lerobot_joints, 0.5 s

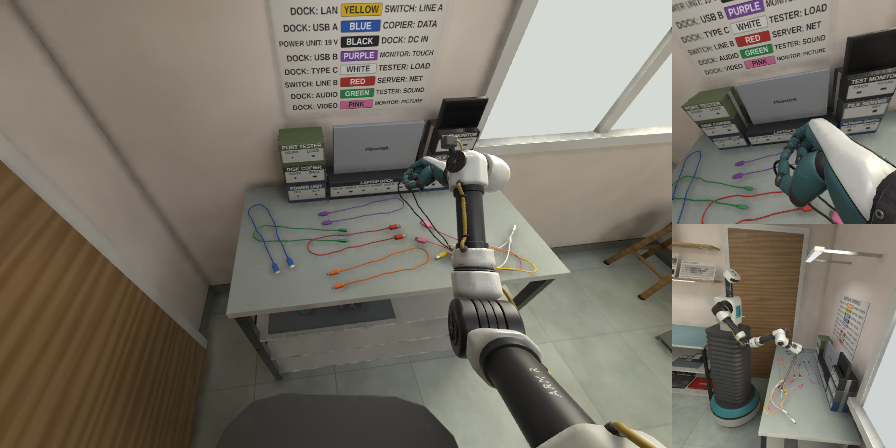R joints 42 10 79 40 -73 27, 672 -175 1039, 11 71 -69, 99 -16 0, 0, tips 17 40 107, 19 51 109, 7 45 63, -10 43 56, -22 42 51. Torso joints 396. Base. Head 1 46. Camera 79 -2 1499, 68 2 -73, 2 -100 0
{"j1.pos": 42.4, "j2.pos": 9.6, "j3.pos": 78.7, "j4.pos": 39.7, "j5.pos": -72.9, "j6.pos": 27.1, "grip.pos": 0, "thumb_x.pos": 17.2, "thumb_y.pos": 39.6, "thumb_z.pos": 106.9, "index_x.pos": 19.0, "index_y.pos": 51.2, "index_z.pos": 109.0, "middle_x.pos": 6.6, "middle_y.pos": 44.9, "middle_z.pos": 62.8, "ring_x.pos": -10.1, "ring_y.pos": 43.4, "ring_z.pos": 55.6, "little_x.pos": -22.0, "little_y.pos": 42.1, "little_z.pos": 50.8, "t1.pos": 396.2, "forward.pos": 0.0, "left.pos": 0.0, "turn_left.pos": 0.0, "pan.pos": 1.3, "tilt.pos": 46.1}

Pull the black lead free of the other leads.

{"j1.pos": 61.1, "j2.pos": 12.1, "j3.pos": 49.5, "j4.pos": 56.5, "j5.pos": -83.4, "j6.pos": -0.3, "grip.pos": 0, "thumb_x.pos": 20.5, "thumb_y.pos": 60.9, "thumb_z.pos": 91.7, "index_x.pos": 24.1, "index_y.pos": 31.2, "index_z.pos": 92.2, "middle_x.pos": 6.6, "middle_y.pos": 44.1, "middle_z.pos": 63.4, "ring_x.pos": -10.1, "ring_y.pos": 43.0, "ring_z.pos": 55.6, "little_x.pos": -21.4, "little_y.pos": 41.7, "little_z.pos": 50.9, "t1.pos": 396.2, "forward.pos": 0.0, "left.pos": 0.1, "turn_left.pos": 0.0, "pan.pos": 1.3, "tilt.pos": 46.0}
